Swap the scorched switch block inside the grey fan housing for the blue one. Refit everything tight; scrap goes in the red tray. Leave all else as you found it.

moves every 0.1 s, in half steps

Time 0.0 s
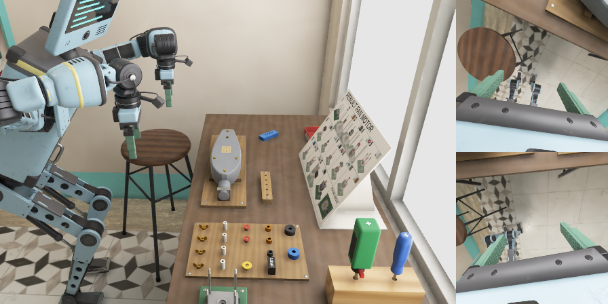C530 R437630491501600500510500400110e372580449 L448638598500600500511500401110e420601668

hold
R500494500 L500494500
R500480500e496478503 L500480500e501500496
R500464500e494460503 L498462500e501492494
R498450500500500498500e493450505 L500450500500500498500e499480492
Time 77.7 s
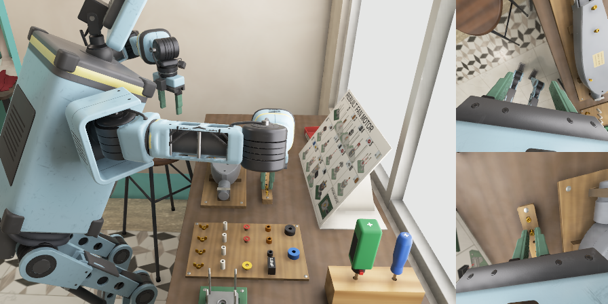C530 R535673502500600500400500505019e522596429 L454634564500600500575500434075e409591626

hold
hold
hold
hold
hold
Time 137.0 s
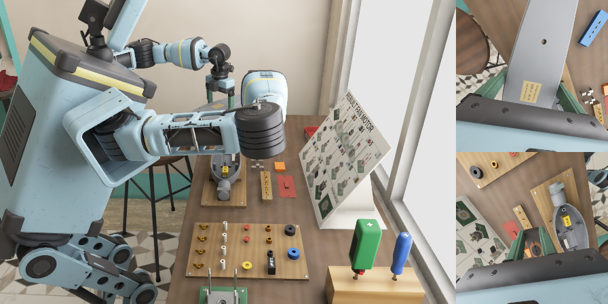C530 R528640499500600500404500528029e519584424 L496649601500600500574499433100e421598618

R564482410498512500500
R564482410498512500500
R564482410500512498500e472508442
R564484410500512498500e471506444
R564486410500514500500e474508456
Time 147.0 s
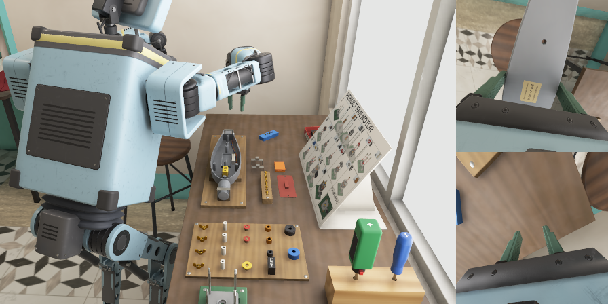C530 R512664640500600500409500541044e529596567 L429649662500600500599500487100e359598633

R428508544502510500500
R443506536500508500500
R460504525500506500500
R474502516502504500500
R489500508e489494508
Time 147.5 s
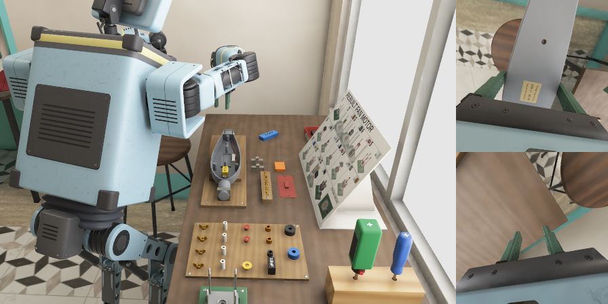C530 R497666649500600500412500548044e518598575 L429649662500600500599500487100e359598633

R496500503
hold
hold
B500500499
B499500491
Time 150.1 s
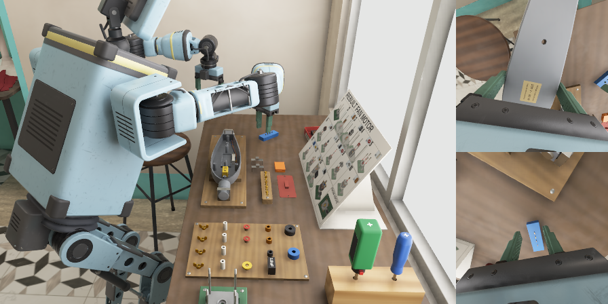C530 R540668596500600500439500579044e529599521 L484649635500600500585500448100e408598638

R496524503
R498522502
R500522500
R500522500
R500522500
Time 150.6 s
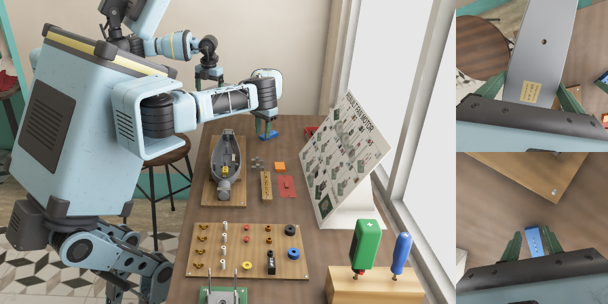C530 R540674596500600500439500579044e528602522 L484649635500600500585500448100e408598638

R500516500
R498512500
hold
R500502500
R500500500500500500460
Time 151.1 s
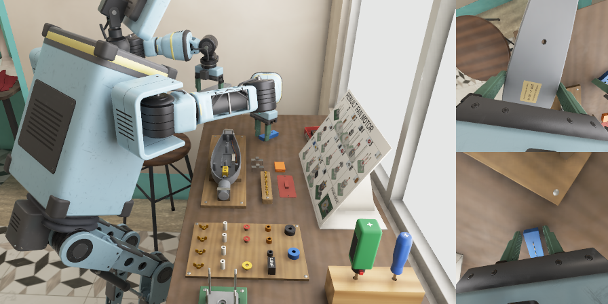C530 R540677596500600500439500579044e528604522 L484649635500600500585500448100e408598638

R500500500500500500460
R500500500500500500461
hold
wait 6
R500500502
hold
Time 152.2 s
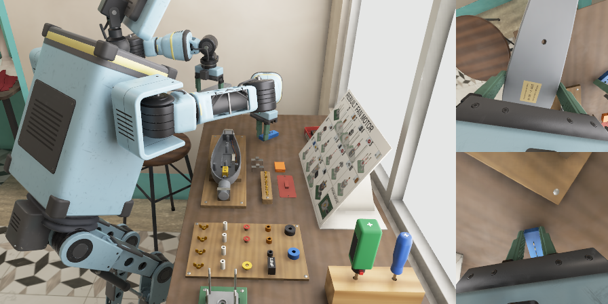C530 R540677596500600500439500580029e527604522 L484649635500600500585500448100e408598638

hold
hold
R500488500
R500476500
R498468498500492500500
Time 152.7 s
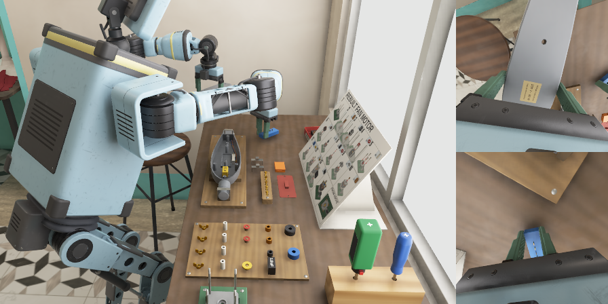C530 R540674596500600500439500579029e528603522 L485649635500600500585500448100e408598638

R495466497500482502500
R491458493500474502500
R484454486500468500500
R474456480500466500500
R466462475498466500500
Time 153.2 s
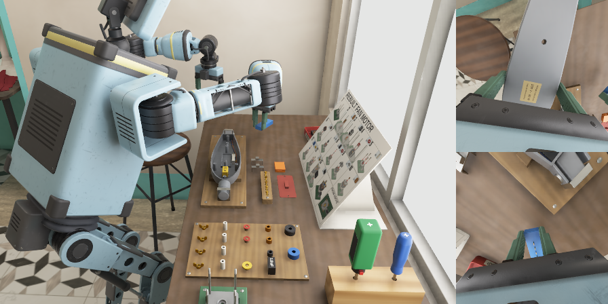C530 R535663593500600500420500560029e531596518 L484649635500600500585500448100e408598638

R461466474498466500500
R459470472500466502500
R454474469500466502500
R454480465500466500500
R451482463500466500500
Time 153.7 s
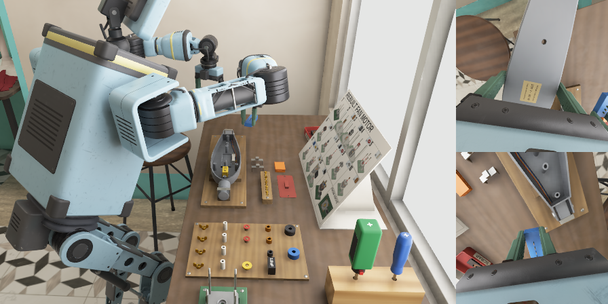C530 R523656585501600500405501531029e534591510 L485649635500600500585500448100e408598638

R450484466500466502500e508482476
R450486466498466502500
R449486464498466500500
R449488464500466500500
R452490467500468502500
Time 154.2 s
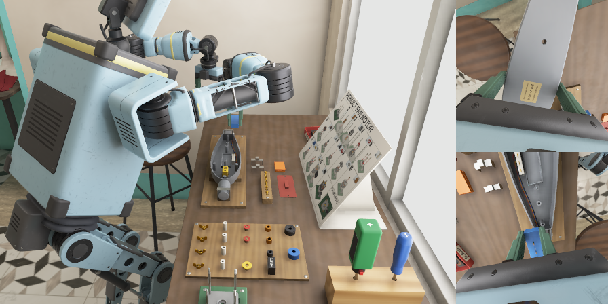C530 R509653575500600500400500500029e536587504 L484649635500600500585500448100e408598638

R461490472500472502500
R470492479500476500500
R479494485500484500500
R487496492498490500500
R493498495
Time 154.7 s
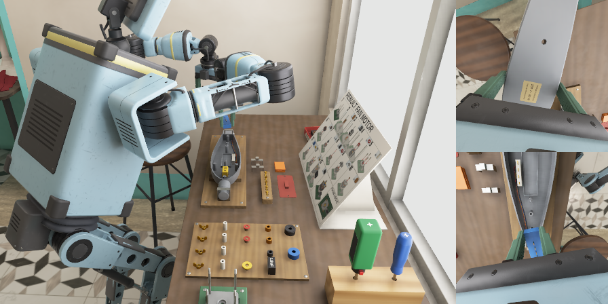C530 R503651571500600500401500483029e537586502 L484649635500600500585500448100e408598638

R498500498
hold
hold
B497499495
B489497481
B478495463
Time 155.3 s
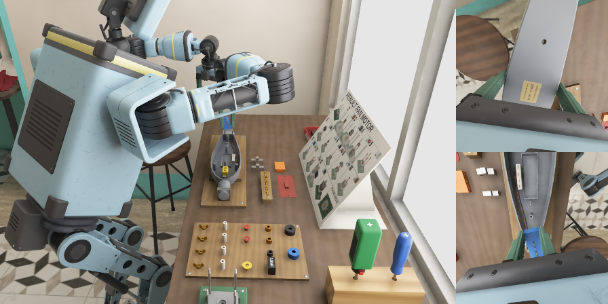C530 R504651567500600499401500486029e536586498 L487650632500600500584500446100e410598636

B469494449
R497496494502500500500 B466494445
B470494450
B478496463
B490498483
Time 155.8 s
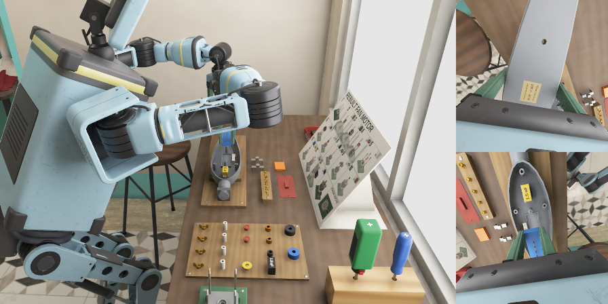C530 R503651534500600500400500503029e523586461 L498649601500600501573501432100e423598620

hold
hold
hold
hold
hold
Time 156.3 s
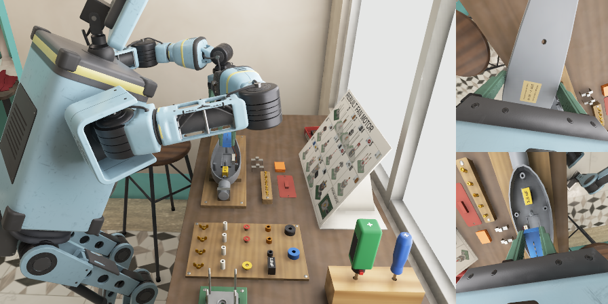C530 R503651534500600500400500504029e522586461 L498649601500600500573500432100e424598619

hold
hold
R500508500
R498518498
R498528498
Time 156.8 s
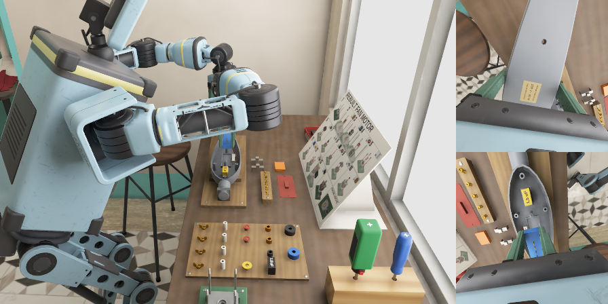C530 R503653534500600500400500504029e522587461 L498649601500600500573500432100e424598619

R498530498
R498526498
R498518498
R500508500
hold
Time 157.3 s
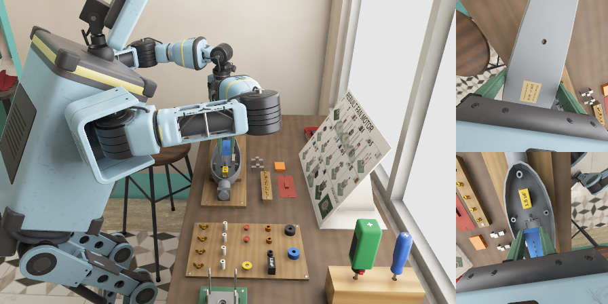C530 R503659534500600500400500504029e523590461 L498649601500600500573500432100e424598619

R500500500
hold
R500502500
R500512500
R498524500
R498532500
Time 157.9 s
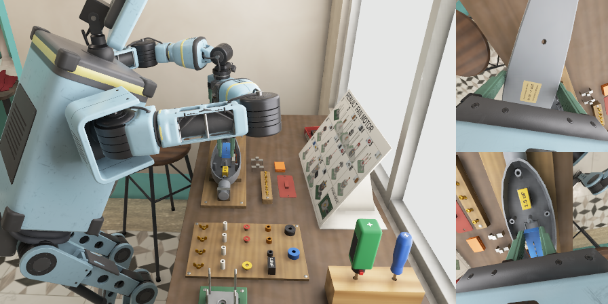C530 R502662534500600500400500504029e523592461 L498649601500600500573500432100e424598619

R498534500
R500528500
R500522500
R500514500
R500510500
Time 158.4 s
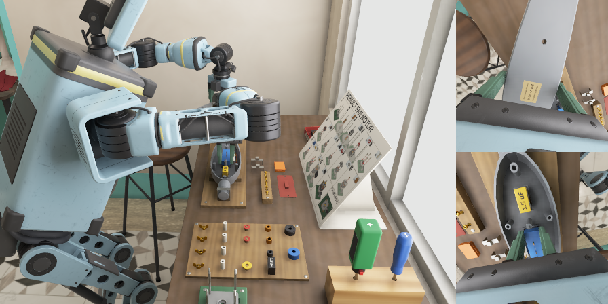C530 R502668534500600500400500504029e523596462 L498649601500600500573500432100e424598619

R500508500
R500506500
R500504500
hold
hold
R500510500
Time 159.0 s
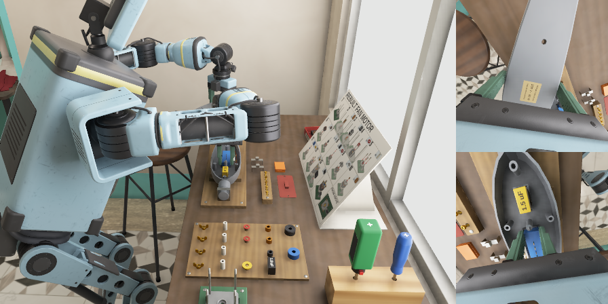C530 R503670534500600500400500504029e523597462 L498649601500600500573500432100e424598619

R500518500
R500524500
R500528500
R500528500498498502500
hold
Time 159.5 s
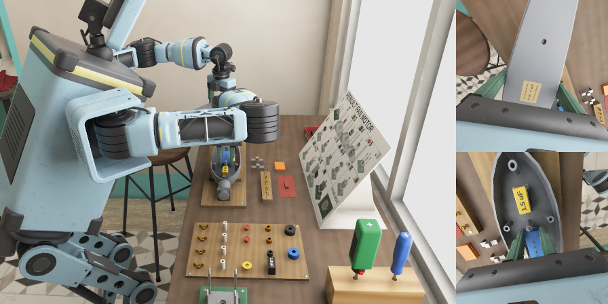C530 R503670534501600500400501504029e523597462 L498649601500600500573500432100e424598619

hold
R500520500500498502515e499502506
R500512500
hold
R500502500
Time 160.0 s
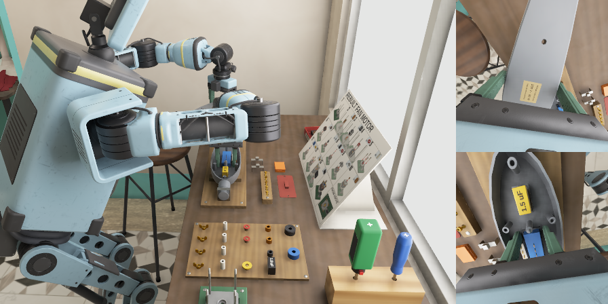C530 R503672534500600500400500503044e523597462 L498649601500600500573500432100e424598619

R498498500500500500500
hold
hold
hold
R502486500
R504472501500500500480
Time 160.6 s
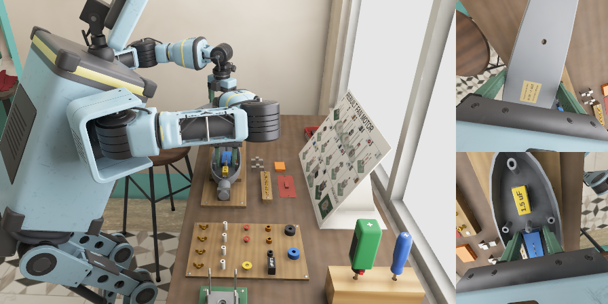C530 R502671534500600500400500503044e523596462 L498649601500600500573500432100e424598619

R513464508
R529464516
R556474529
R573490539
R580504542500502500500
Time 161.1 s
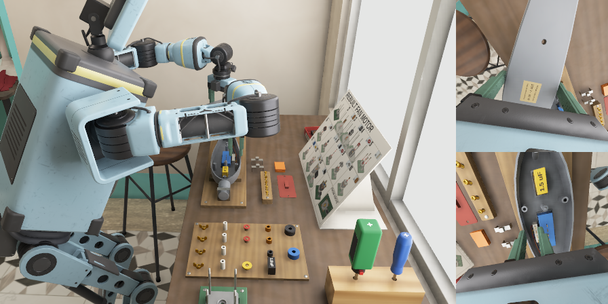C530 R513663540500600500400500503024e523594465 L498649601500600500573500432100e424598619

R576510540
R566512534
R553512528
R536510520
R525506514
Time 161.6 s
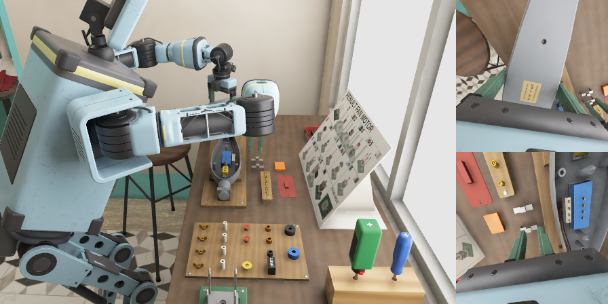C530 R529666548500600500400500504024e521598473 L498649601500600500573500432100e424598619

hold
R504502501
hold
hold
R500516500500502500500
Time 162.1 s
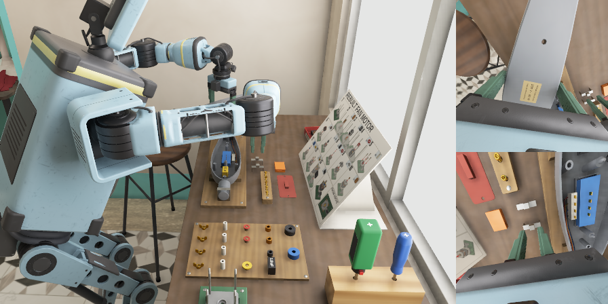C530 R531667549500600500400500504024e520598474 L498649601500600500573500432100e424598619

R500530500
R498532500e497508509
R500524500e498506502
R500516500e500506500
R498514498
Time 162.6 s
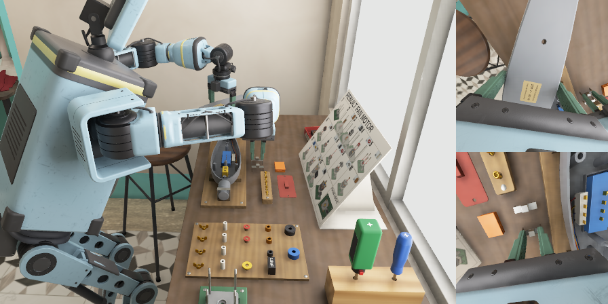C530 R531673549500600500400500505024e520601475 L498649601500600500573500432100e424598619

hold
hold
R500500500500500500476
hold
hold
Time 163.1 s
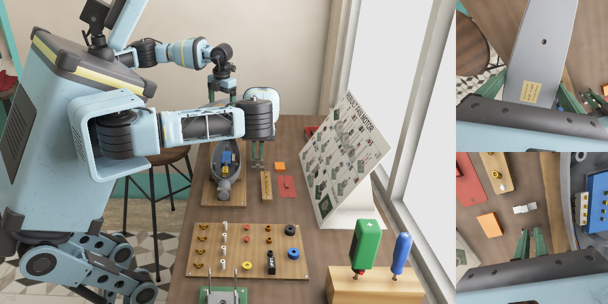C530 R531674549500600500400500505011e520601475 L498649601500600500573500432100e424598619

hold
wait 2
R500488500
R500474500
R496456501
R488444502
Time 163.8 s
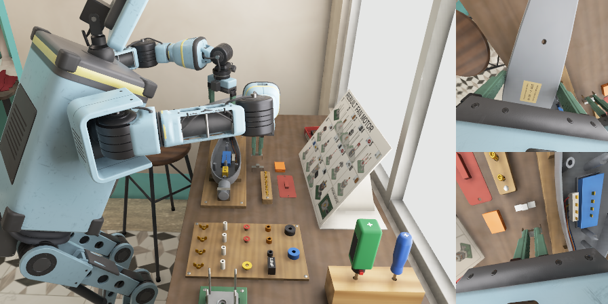C530 R530667549500600500400500505011e520599474 L498649601500600500573500432100e424598619

R466434504
R442432504
R422448505
R412472508
R420496507
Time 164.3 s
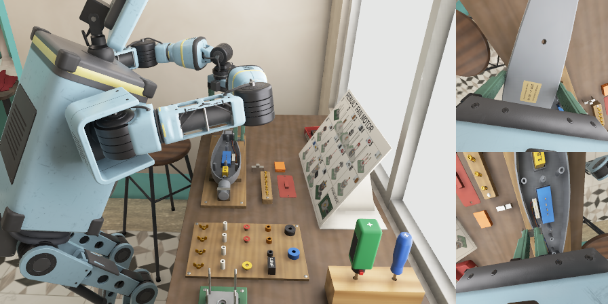C530 R512654551500600500400500505011e520590474 L498649601500600500573500432100e424598619

R436510504
R456516503
R472516503
hold
R496504501
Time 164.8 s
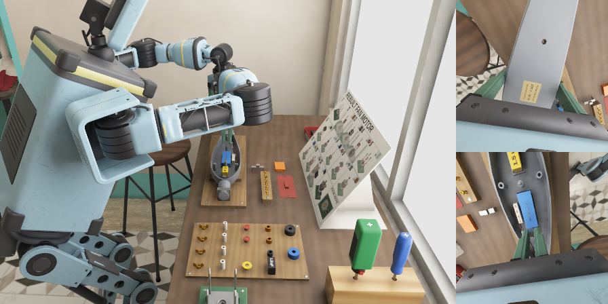C530 R503658551500600500400500505011e519592477 L498649601500600500573500432100e424598619

R500500500
hold
R500500500
R500508500
R500516500e499502504
R498522500
R498522502500498500500
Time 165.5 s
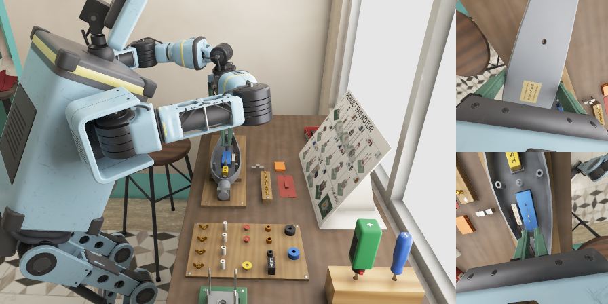C530 R503661551500600500400500505011e519592477 L498649601500600500573500432100e424598619

R498522500
R500518500
R502514500
R502510500
hold
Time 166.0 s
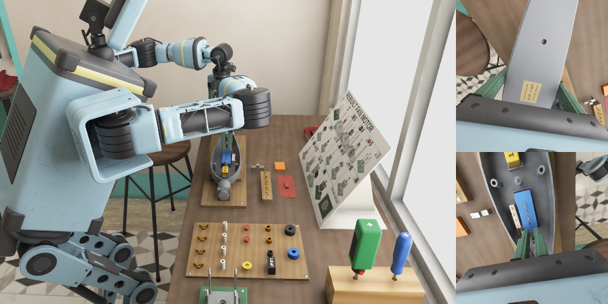C530 R503665551500600500400500504011e519595478 L498649601500600500573500432100e424598619

R502502500
R504500499
R504502499
R500502500
R500504500
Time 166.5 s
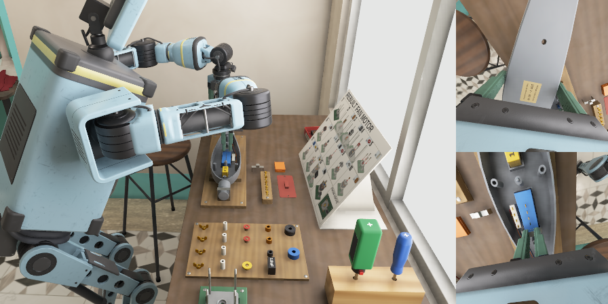C530 R503665551500600500400500504011e519595477 L498649601500600500573500432100e424598619

R498504500500500498500
hold
hold
hold
R500512500
R500522500
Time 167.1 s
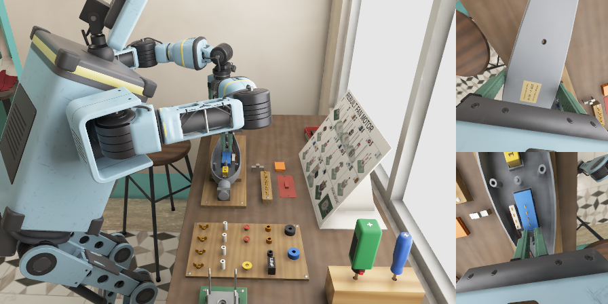C530 R503666551500600500400500504011e519596478 L498649601500600500573500432100e424598619

R500528500
R500532502
hold
R500530500
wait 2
R500512500
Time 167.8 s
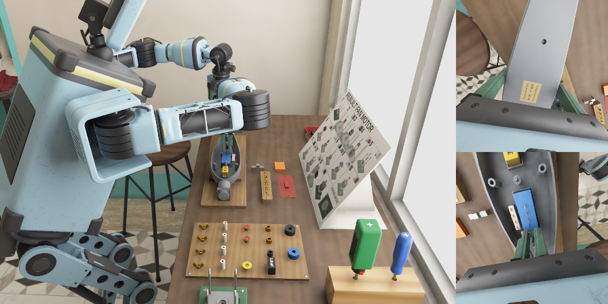C530 R503667551501600500400501504011e519596478 L498649601500600500573500432100e424598619

R500498500
R500494500
hold
hold
hold
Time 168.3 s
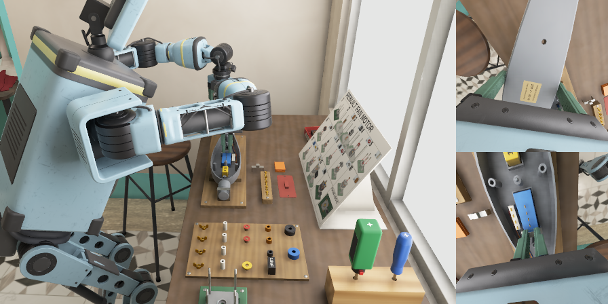C530 R503667551500600500400500504011e519596478 L498649601500600500573500432100e424598619

R500494500500500500513
hold
hold
hold
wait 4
R500488500
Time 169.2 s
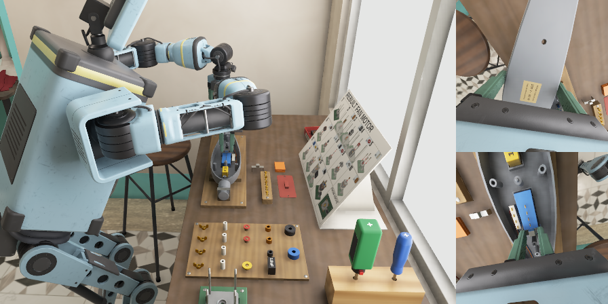C530 R503666551500600500400500504024e519596478 L498649601500600500573500432100e424598619

R502474500
R513464494
R530462483
R554470471
R574486459e512486449
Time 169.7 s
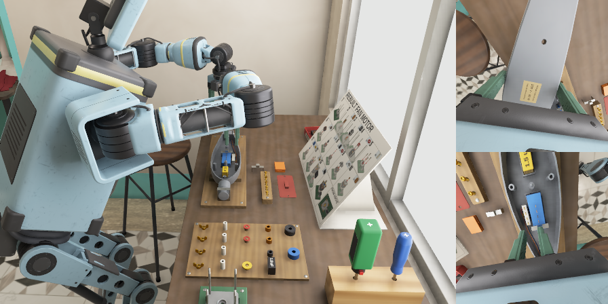C530 R510658548500600500400500504024e521592473 L498649601500600500573500432100e424598619

R582506454
R578522457
R561534466
R546534474
R530528485500500500500
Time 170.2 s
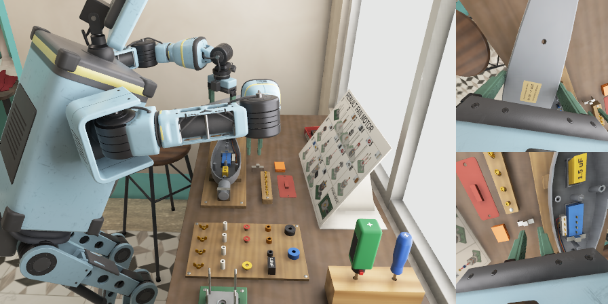C530 R528663538500600500400500504024e523594463 L498649601500600500573500432100e424598619

R519520491
R507510495
R502504498
hold
hold
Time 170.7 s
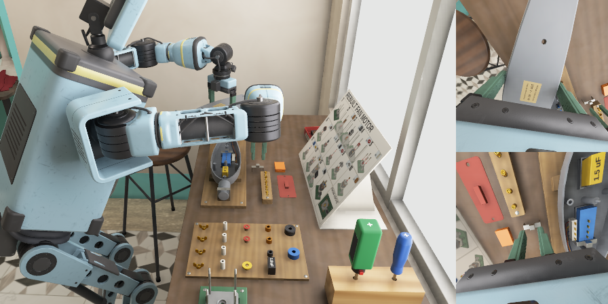C530 R531666537500600500400500504024e523596462 L498649601500600500573500432100e424598619

R498516500500502500500
R498530502
R500532500
R500524500
R500518500
